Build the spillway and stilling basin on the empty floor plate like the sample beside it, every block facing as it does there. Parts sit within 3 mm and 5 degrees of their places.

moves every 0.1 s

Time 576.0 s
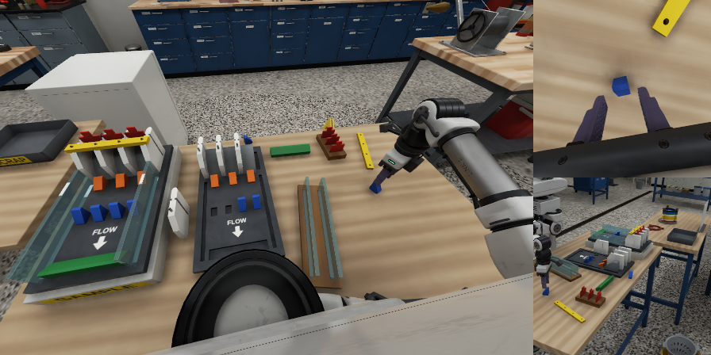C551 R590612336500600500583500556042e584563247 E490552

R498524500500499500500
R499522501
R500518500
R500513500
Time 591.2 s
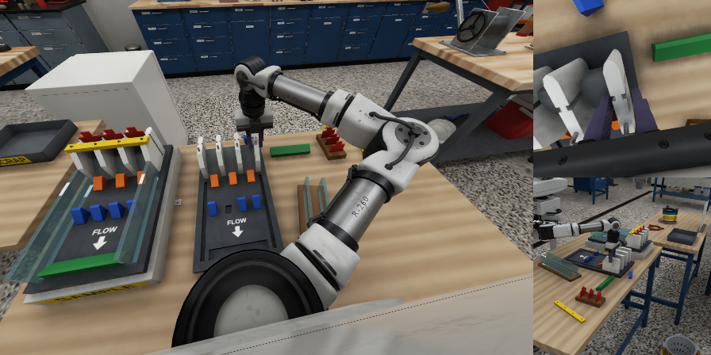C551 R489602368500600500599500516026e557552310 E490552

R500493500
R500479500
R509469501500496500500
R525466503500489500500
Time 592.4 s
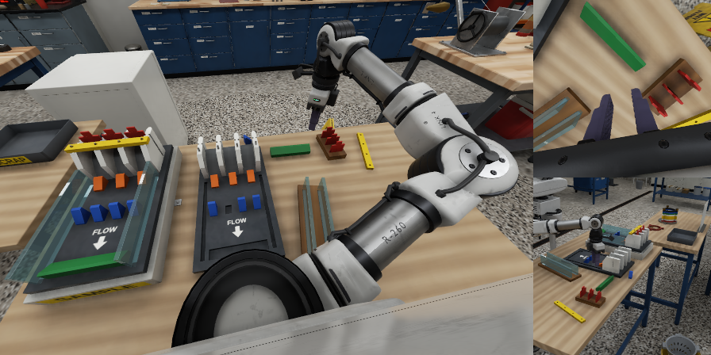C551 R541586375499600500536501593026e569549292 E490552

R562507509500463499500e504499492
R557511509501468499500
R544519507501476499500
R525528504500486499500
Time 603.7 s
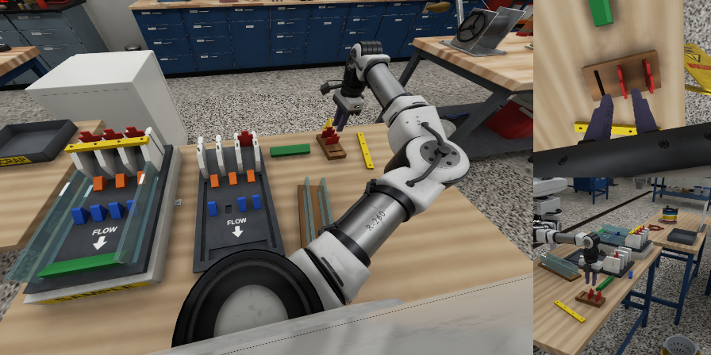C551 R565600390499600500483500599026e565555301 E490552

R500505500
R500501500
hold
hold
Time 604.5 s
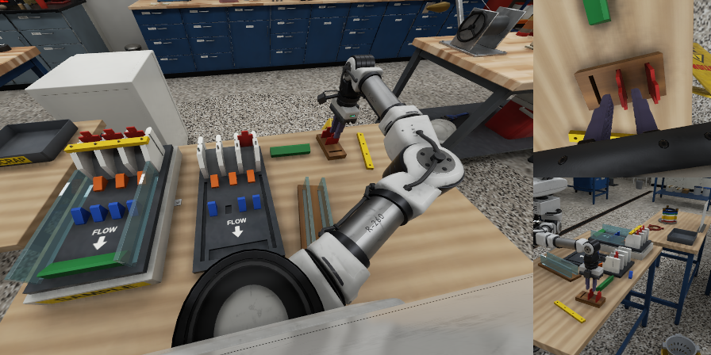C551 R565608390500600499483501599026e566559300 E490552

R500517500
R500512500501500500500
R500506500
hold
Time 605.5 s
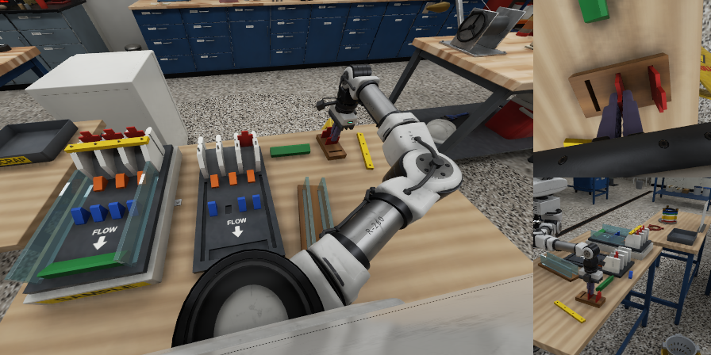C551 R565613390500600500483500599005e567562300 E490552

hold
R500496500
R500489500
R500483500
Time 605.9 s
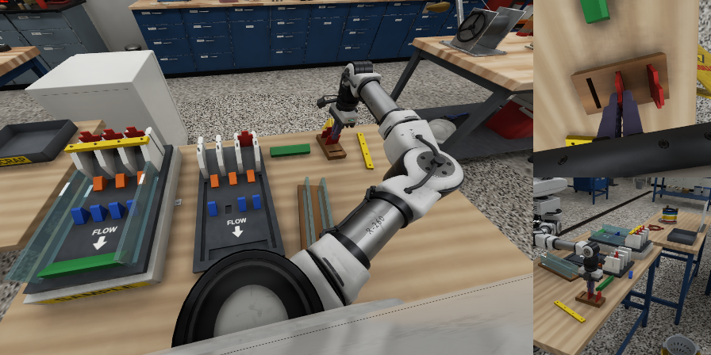C551 R565610390500600500483500599005e567561300 E490552

R500482500
R500487500
R500494500
hold
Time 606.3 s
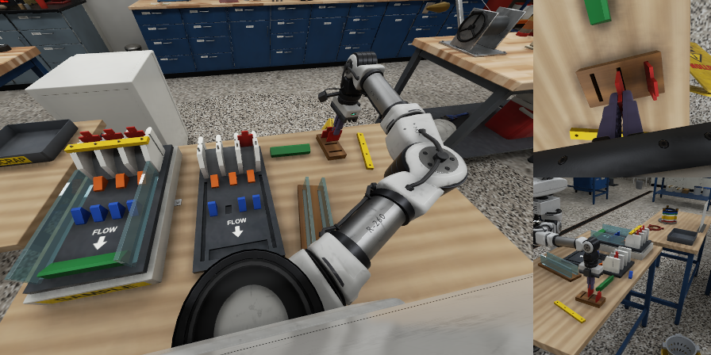C551 R565605390500600500483500599005e566558300 E490552

hold
R500487500
R500472500
R498455499
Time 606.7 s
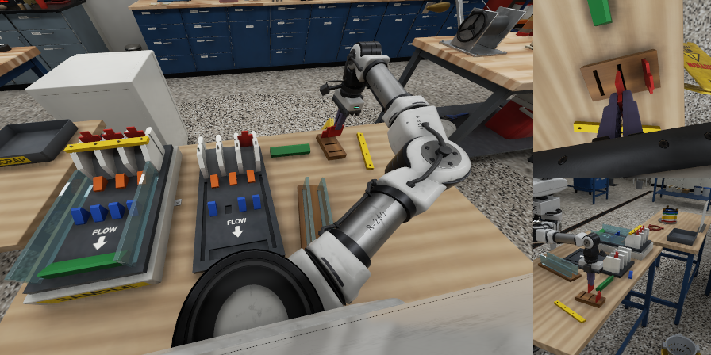C551 R565597390500600500483500599005e565555300 E490552

R495446499
R483445496
R469451493
R455465489
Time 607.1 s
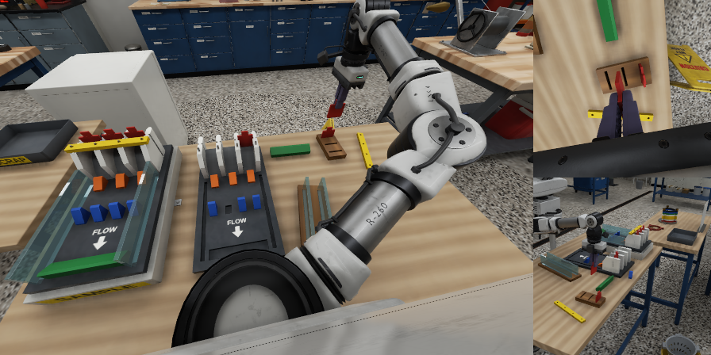C551 R556575388500600501483499599005e561544301 E490552

R445479487
R440490486
R438497486499500501500
R438500486
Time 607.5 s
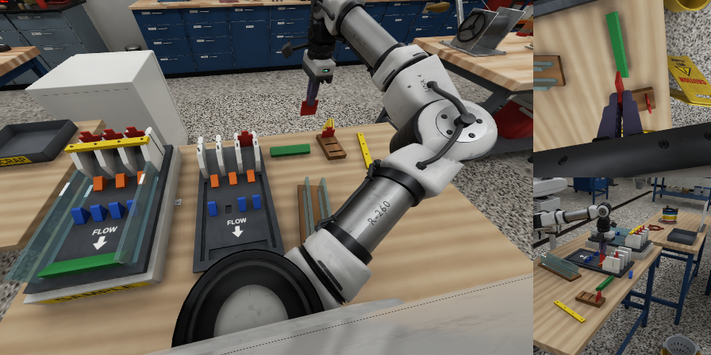C551 R530571382500600500483500599005e559539301 E490552

R438501486
R437500485
R437500485e485491511
R438500486e482490512
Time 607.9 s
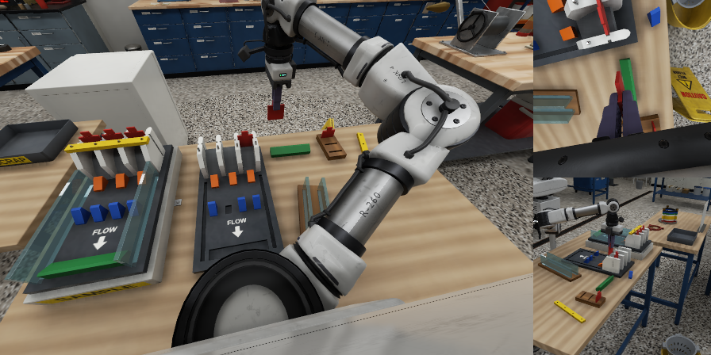C551 R503571376500600500483500599005e554536305 E490552

R438500486
R438501486
R440503486
R445508487
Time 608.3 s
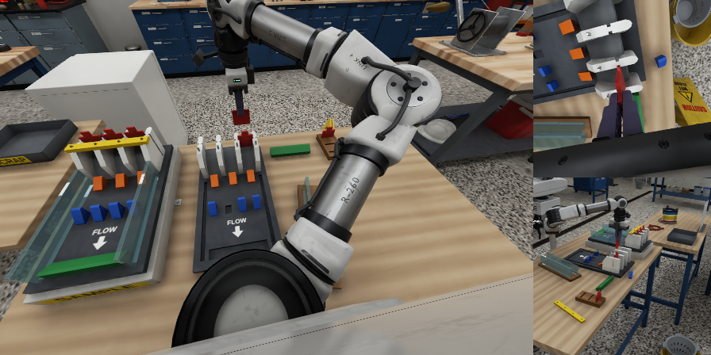C551 R476572370500600500483500599005e544533312 E490552

R453514489
R471522494
R487526497
R497521499
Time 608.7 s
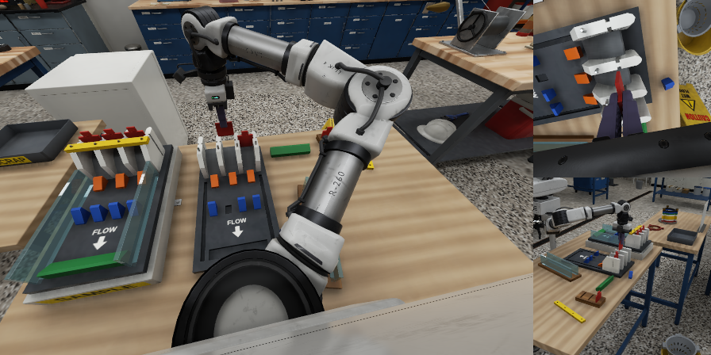C551 R465581368500600500483500599005e539535317 E490552

R500513500
R500506500
R500503500
hold
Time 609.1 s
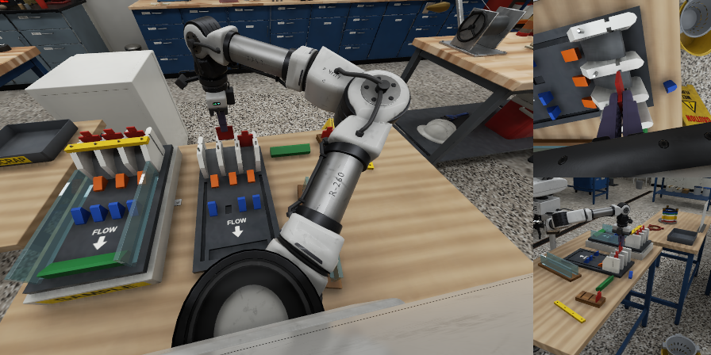C551 R465584368500600500483500599005e539537317 E490552

hold
hold
R501502501
R501503501
R501504500500501500500
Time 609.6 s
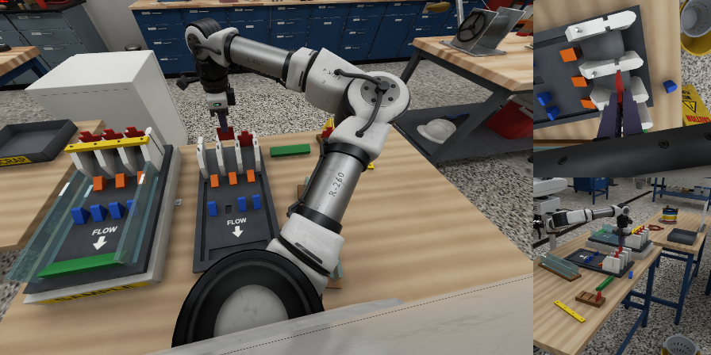C551 R466585368500600500483500599005e540537318 E490552

R500505500
R500506500
R500505500
R500503500
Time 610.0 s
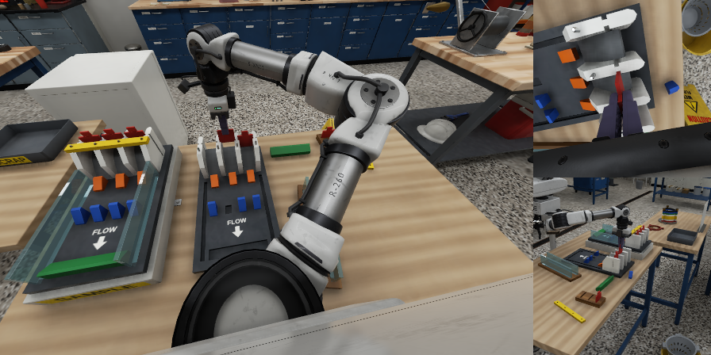C551 R466587368500600500484500599005e540538318 E490552

hold
hold
hold
R500508500
R500516500
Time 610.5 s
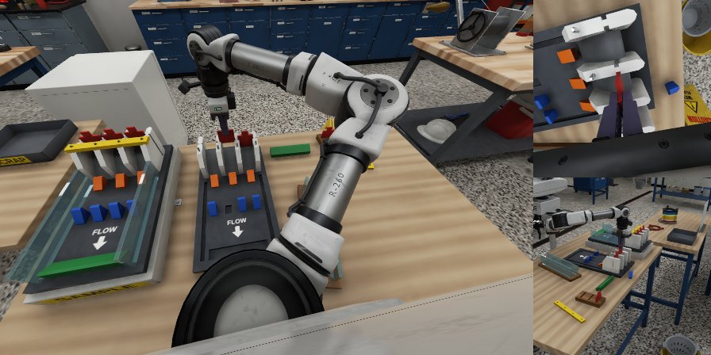C551 R466588368500600500484500599005e540538318 E490552

R500518501
R500513500
R500507500
hold
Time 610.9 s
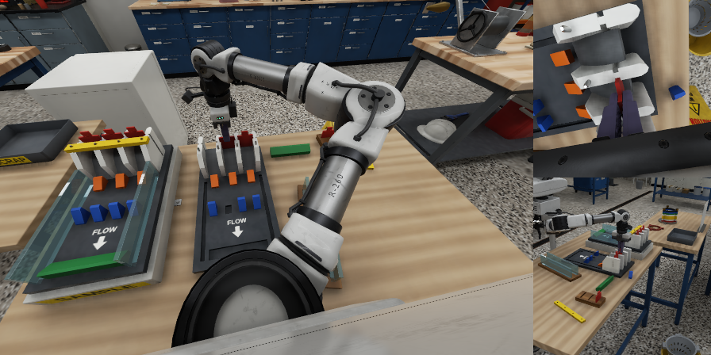C551 R466594368500600500484500599005e541541319 E490552

hold
R500500500500500500511
hold
hold
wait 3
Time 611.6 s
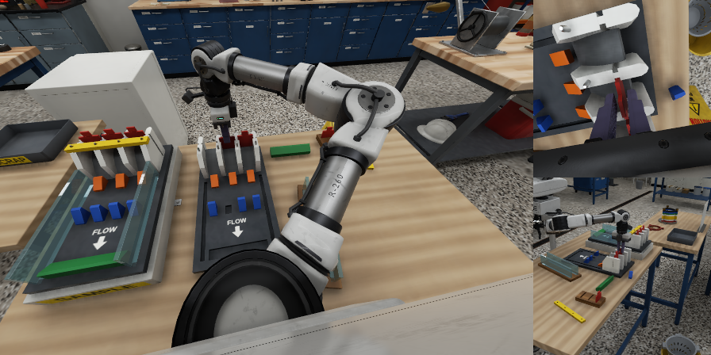C551 R466594368500600500484500599016e541541319 E490552

R500498500
R500487500
R504475501
R520472506
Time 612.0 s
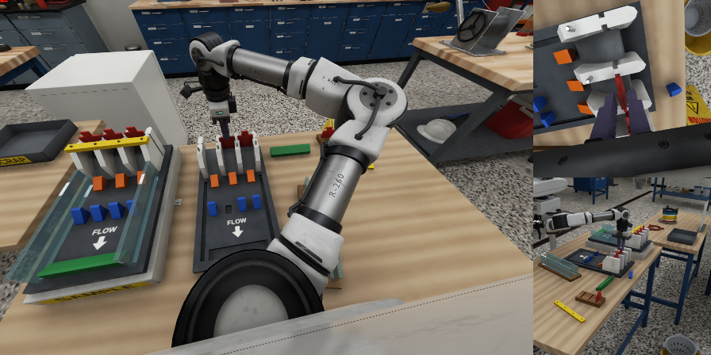C551 R466589368500600500484500599016e541539318 E490552

R538477513500500500510
R551485518
R557492520
R559497521
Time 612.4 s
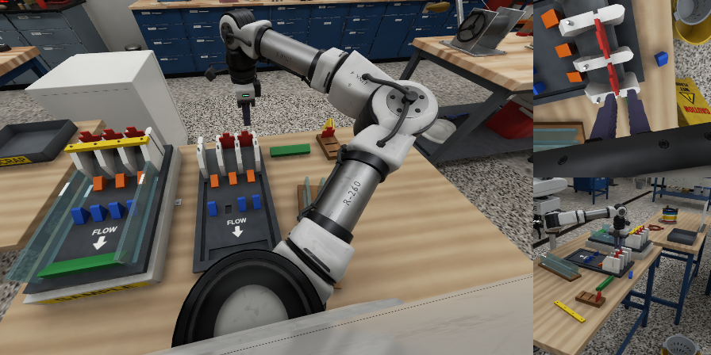C551 R486581375500600500484500599016e549538311 E490552

R559499521
R559500520
R559500520
R558501521
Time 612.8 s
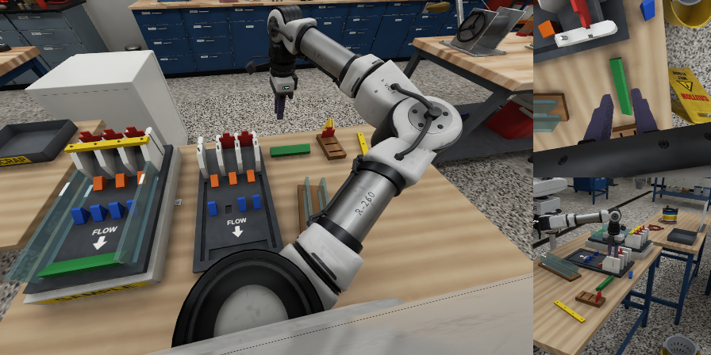C551 R512581384499600500484500599026e555542307 E490552

R558501521500499499500
R559502520
R559503520
R558508521
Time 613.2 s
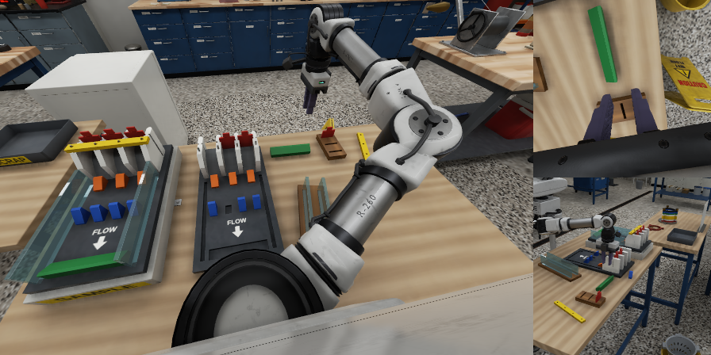C551 R538582392500600500483500599026e557544307 E490552

R556513520
R549521518
R540527515
R527531510
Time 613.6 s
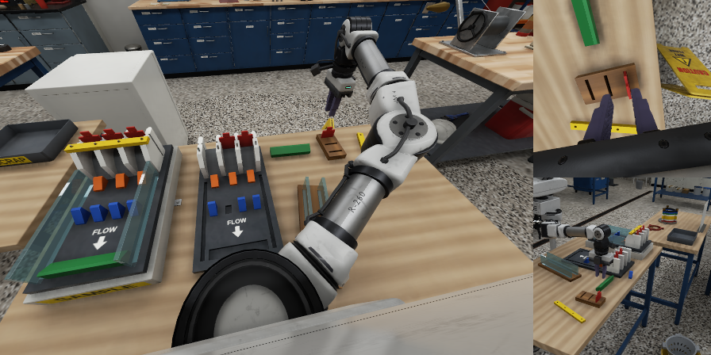C551 R559590399499600499483501599026e555550311 E490552

R514530506
R505523503
R501516502
R500508500
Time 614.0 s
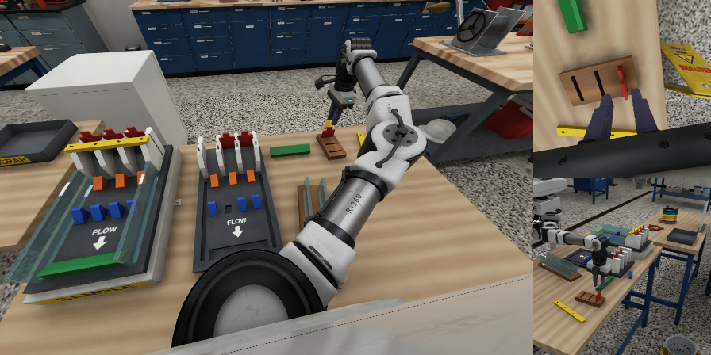C551 R563600401500600500483500599026e556555312 E490552

hold
hold
hold
R500509501
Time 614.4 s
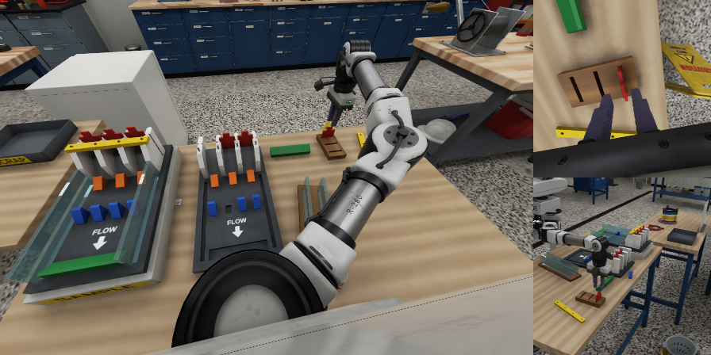C551 R563601401500600500483500599026e556555312 E490552

R500518502
R501523501
R500521500
R500517500
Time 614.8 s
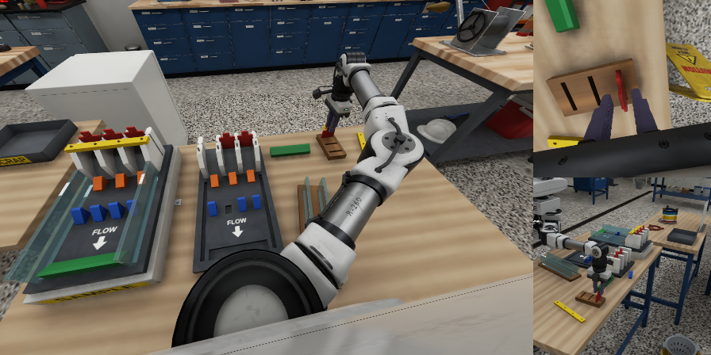C551 R563609401500600500483500599026e557559311 E490552

R500512500
R500506500
hold
hold
R500500500500500500475
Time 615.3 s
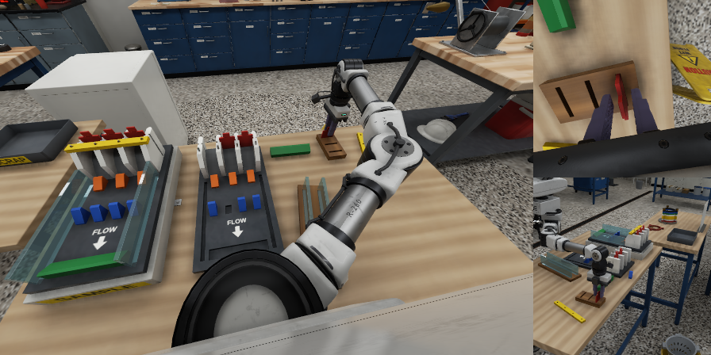C551 R563613401500600500483500599026e558561311 E490552

hold
hold
hold
hold
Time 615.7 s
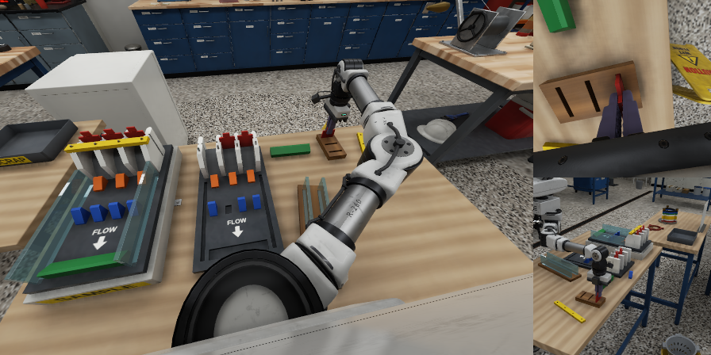C551 R563613401500600500483500599005e558561311 E490552

hold
R500499500
R500492500
R500485500
R500482500
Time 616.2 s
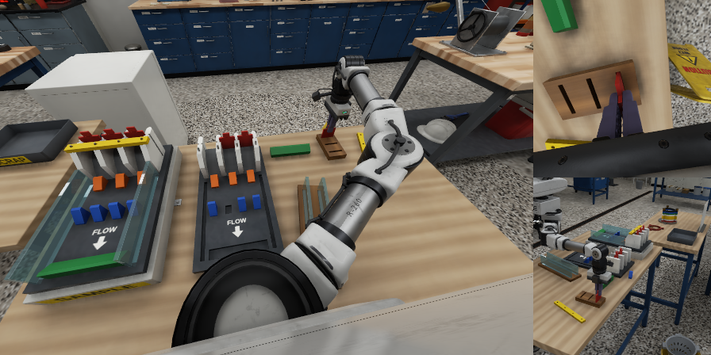C551 R563609401500600500483500599005e557560311 E490552

R500484500
R500491500
R500497500
hold
hold
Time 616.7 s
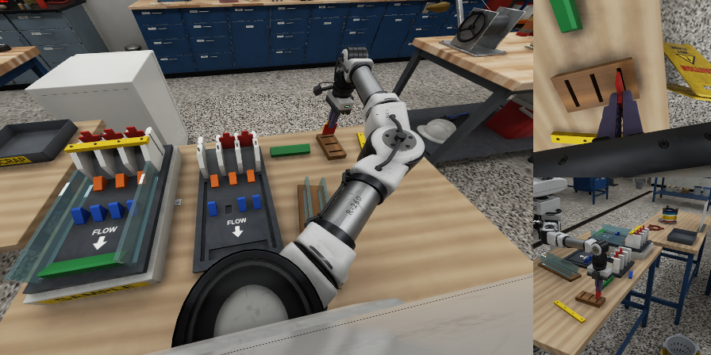C551 R563605401500600500483500599005e556557312 E490552

R500486500
R500470500
R498454500
R495446498
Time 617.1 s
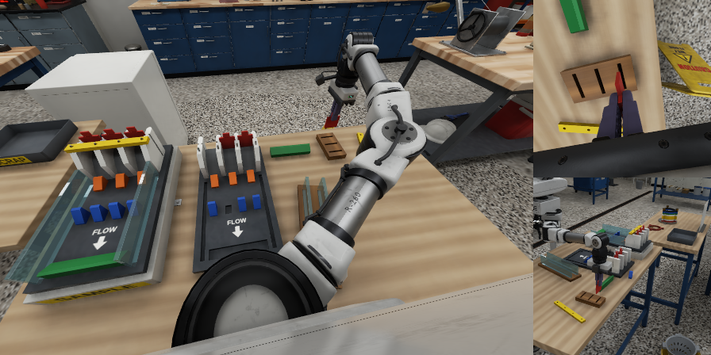C551 R563594401500600500483500599005e554552313 E490552

R482445494
R468451490
R455466485
R445480482
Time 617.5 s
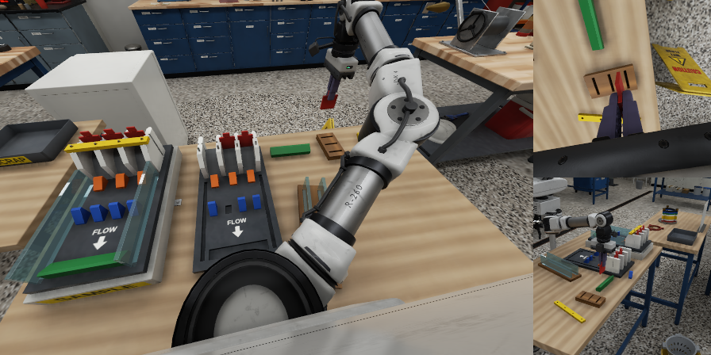C551 R551573397501600500483500599005e551541311 E490552

R440491480
R439497480
R439500480
R438501480
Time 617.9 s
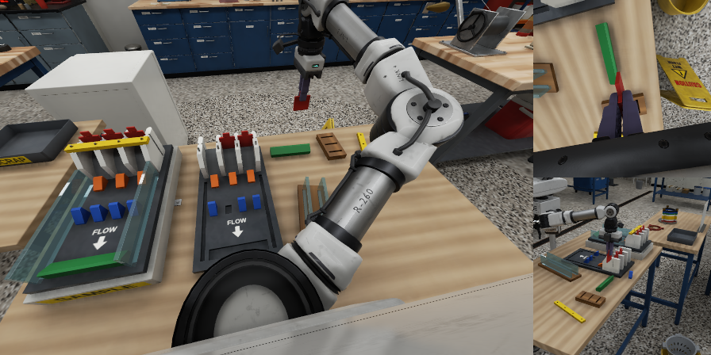C551 R525571389501600500483500599005e553538307 E490552

R438501480e493492502
R438501480
R438500480
R438500480
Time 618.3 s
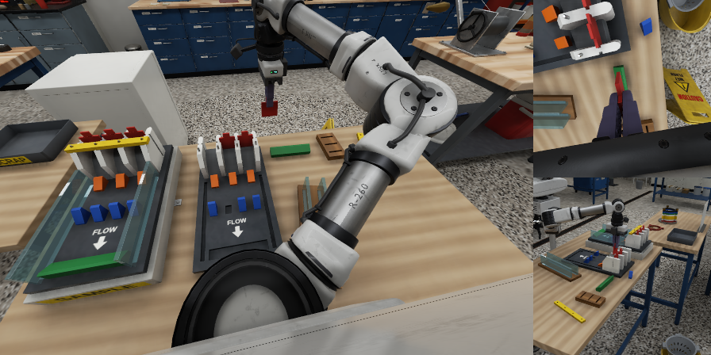C551 R498571381501600500483500599005e548535310 E490552

R439500480
R439500480
R439501480
R440503480e473505520
